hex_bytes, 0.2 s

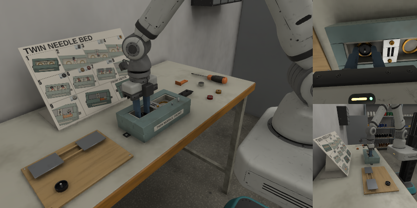R -61 375 612, 0 100 0, 69 0 72, 29. Base. Camera 1229, -2 49 87, 100 4 0

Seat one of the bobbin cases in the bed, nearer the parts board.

8047FE804800800800FCB800800800
